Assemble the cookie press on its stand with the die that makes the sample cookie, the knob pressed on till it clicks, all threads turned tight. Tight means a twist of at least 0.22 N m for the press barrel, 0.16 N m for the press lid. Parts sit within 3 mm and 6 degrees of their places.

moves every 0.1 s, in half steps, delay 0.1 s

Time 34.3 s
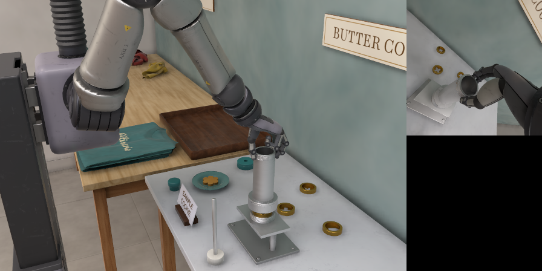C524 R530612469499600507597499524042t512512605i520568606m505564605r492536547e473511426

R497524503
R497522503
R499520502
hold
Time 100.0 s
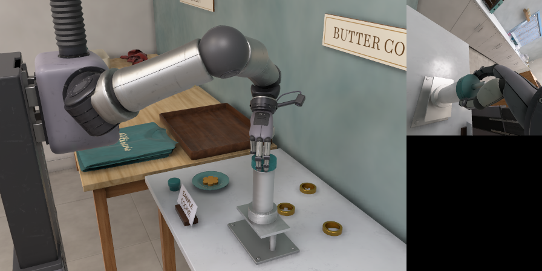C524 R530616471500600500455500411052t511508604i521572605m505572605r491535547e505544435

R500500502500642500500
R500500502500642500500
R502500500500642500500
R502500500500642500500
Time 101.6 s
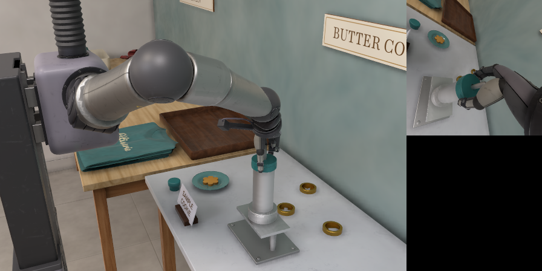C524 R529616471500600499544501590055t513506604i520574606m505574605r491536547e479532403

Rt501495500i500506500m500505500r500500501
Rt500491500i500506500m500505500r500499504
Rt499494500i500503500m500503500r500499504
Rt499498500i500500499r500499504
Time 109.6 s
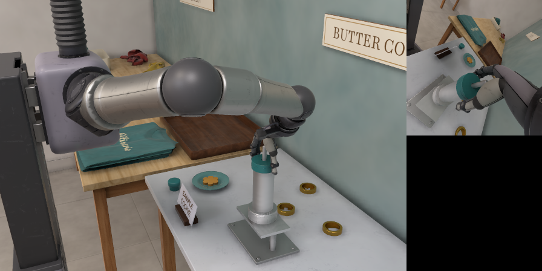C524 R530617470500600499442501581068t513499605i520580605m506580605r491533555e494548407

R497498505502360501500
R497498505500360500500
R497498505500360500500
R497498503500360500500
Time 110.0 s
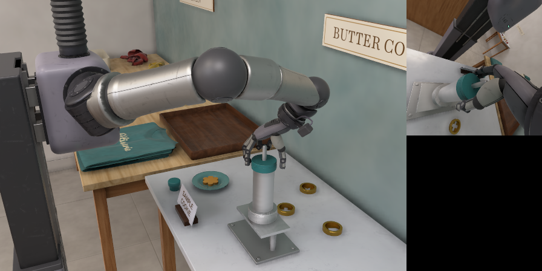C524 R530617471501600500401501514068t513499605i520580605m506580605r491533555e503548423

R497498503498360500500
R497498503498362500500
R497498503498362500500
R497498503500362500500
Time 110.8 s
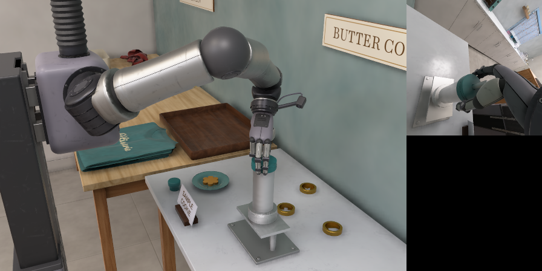C524 R530617471500600500491500400068t513499605i520580605m506580605r491533555e504541434

R496498501500362500500
R496498501500362500500
R496498501500362500500
R496498501500372500500
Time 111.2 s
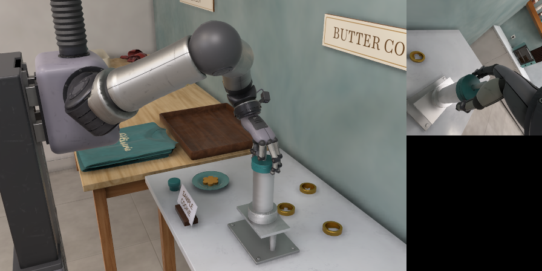C524 R529617471500600500565500424068t513499605i520580605m506580605r491533555e499538423

R497498503500388500500t500501500i499498500m500499500
R497498503500416498500t500510500i499490500m500490500
R497498503500446498500t500511500i500488500m500488500e476522448
R499498502498472499500t500511500i500490500m500489500
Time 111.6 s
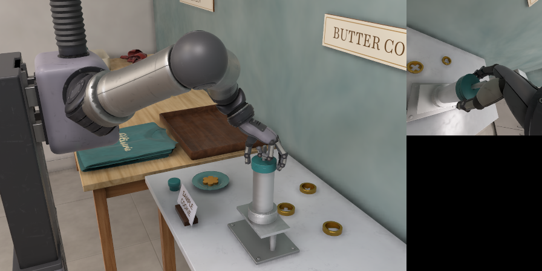C524 R529617471500600500595500469055t513506605i520574605m505574606r491533555e493541411

R499500502498488500500t500502500i500499500m500500499
Rt501513499i499495500m500496499r500501498
Rt501525497i499489500m500490498r500500497
Rt502526496i499487499m500488498
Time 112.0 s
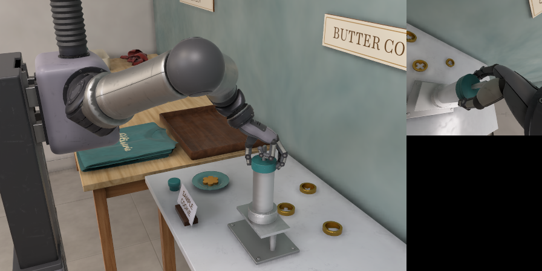C524 R529617471500600499597500475053t513508605i520573605m505574605r491534554e492542409

Rt502529494i499482498m500483497r500500498
R500498502500508500500r500500498
R499498502500532500500r500500498
R499498502500564500500r500500498
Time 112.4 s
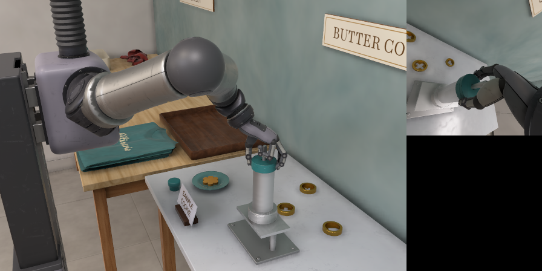C524 R529617471500600500595500470052t513508605i521572605m505572605r491534551e493541410

R499498502500600500500
R501500504500628500500m499485497r500501498
R501500504500644498500
R501498504500650498500
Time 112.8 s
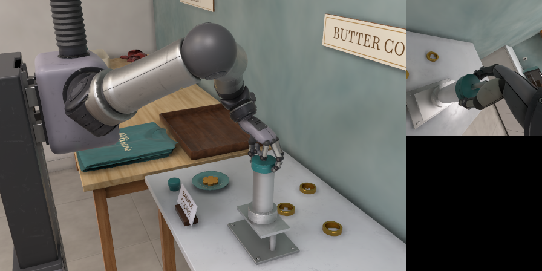C524 R529617471500600500557500418052t512507604i520572605m505572605r491535549e500539426

R500498502500650498500r500501498
R500498502500650500500
R500498502500650500500
R500498502500652500500
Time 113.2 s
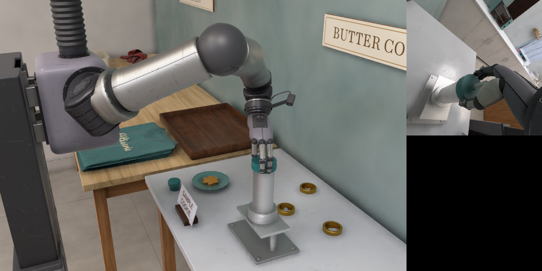C524 R529617471500600500474500403052t511507604i520572605m504572605r491536547e504542435

R500498502500652500500e512534489
R500498502500652500500
R502498501500652500500
R502498500500652498500
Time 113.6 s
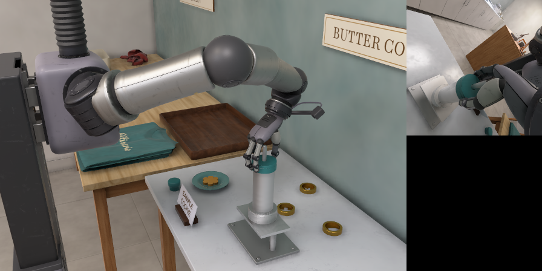C524 R529617471500600500409500458052t512508604i520572605m504572605r491536547e506547432

R502498500500652498500
R502498500500652498500
R501498498502652500500
R501498498502652500500
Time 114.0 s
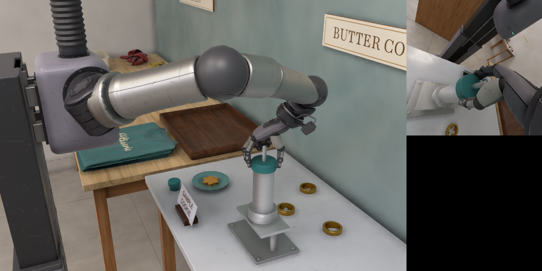C524 R529617471500600499409501542052t512508604i521572605m504572605r491536547e501548418

R500498498501652498500
R500498498501648498500t504529494i497483498m501485497r500501500
R500498500501634498500
R500498502504608499500t509528495
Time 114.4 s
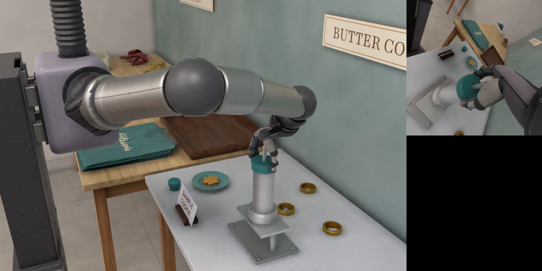C524 R529617470500600498471501596051t504509604i521572605m507574605r491536547e489549401

R503498503504568499500t515527495m498483497
R503496503501536498500t521526496
Rt526524497i495486499m496486498
Rt525520498i494488499m496487498
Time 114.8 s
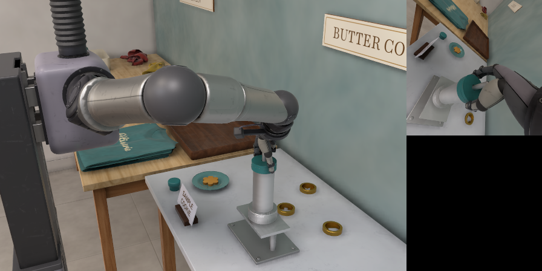C524 R529617471499600500498500600049t498510602i523570605m508573605r491536547e485549397

Rt524518499i494489499
Rt515516499i497489499m499491498
Rt507507501i499495500m500497500
Rt498500499i502500500m501502500
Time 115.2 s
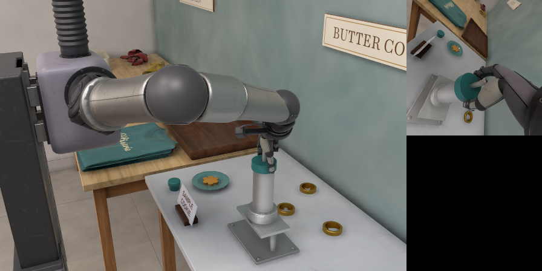C524 R530617471499600500499500600049t502510603i521572605m505571605r491536547e485549397

Rt498498499i502501500m501503500
Rt499497500i501503500m500504500
Rt500496500i501503500m500504500
Rt505489501i499509500m500509500r500499503
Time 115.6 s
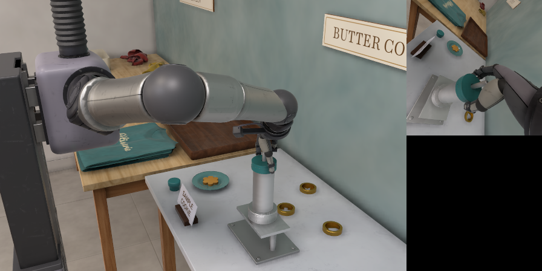C524 R529617470500600500501500600057t500506603i522575605m506576605r491536547e484549397

Rt508491501i499507500r500499504
Rt509494501i498502500m500503500r500499504
Rt507499501m499498500r500499504
Rt505501501i499498500r500499504
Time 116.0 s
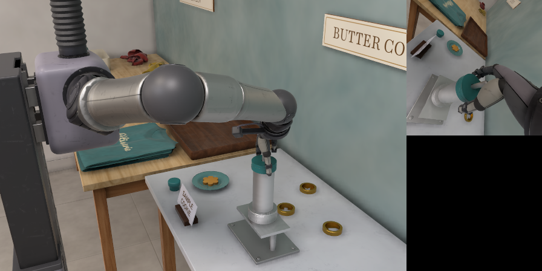C524 R529617470500600500501500600070t509498604i521580605m506581605r491535551e484549397

Rr500499504
Rt502501500
hold
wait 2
R498480500500488500500
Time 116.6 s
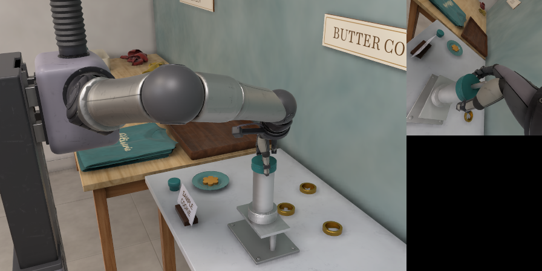C524 R529617471500600500501500600068t512499604i520580605m505580605r492534555e484549397

R499456502500472500500m500499500
R497430505500438500500
R492412510500404500500t501501500
R481408523500380500500i500499500
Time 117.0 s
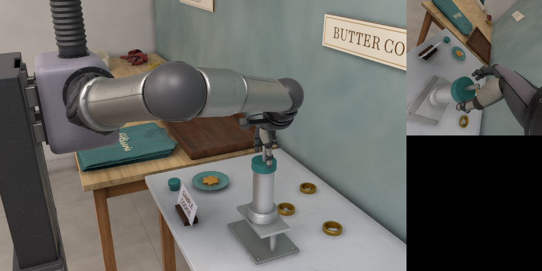C524 R529608471500600499472501596067t512500604i520580605m505579605r492534555e487547400

R466412539500372500500t500501500i499500500
R450434557500370500500i500499500m500499500
R438458568500368502500t500501500i500501500m501500500
R431486573500368502500t500505500i500498500m500498500
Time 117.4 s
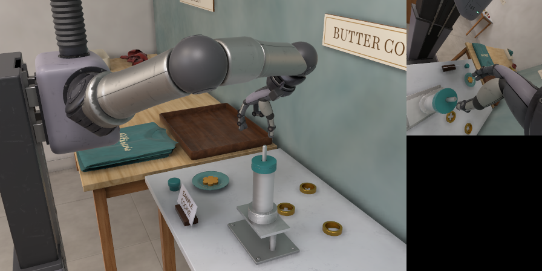C524 R522596478501600500414501551066t513501604i520579605m505579605r492534555e495540415

R429508576499368502500t500501500i500501500m500499500
R429524576500370500500t500505500i500497500m500497500
R431534573500370500500t500499500i500498500m500499500
R430540572500370502500
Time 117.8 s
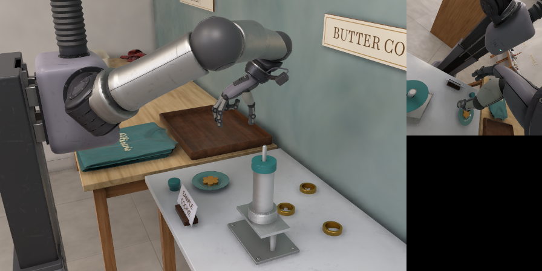C524 R511598491501600500402501478060t513504604i520577605m505577605r492534555e502537435

R432546569500370502500i500499500
R434550569500370500500t500499500
R435554566500370500500t500501500
R437556566500370500500i500499500m500499500
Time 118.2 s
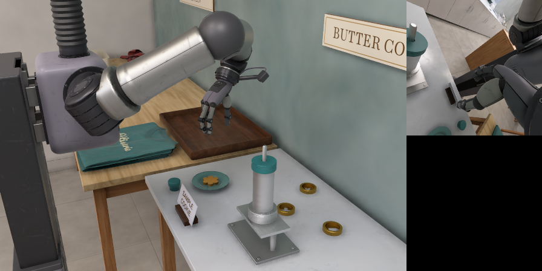C524 R500607502500600500445500417061t513503604i520576605m505577605r492534555e504538455

R439558563500370500500i499500500
R441560563500370500500t500505500i500498500m500497500r500500499
R442562561500370502500t500501500i500500499m500499500r500499500
R442564561500370502500i500499500m500499500
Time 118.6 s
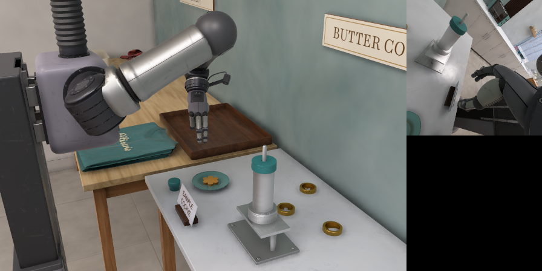C524 R491617513500600499517499402057t513506604i520575605m505575605r492534555e500541473

R444566558500370502500i500499500r500500501
R443570556502370500500
R445572556502370500500t500501500
R447574553500370500500t500501500i500499500m500499500
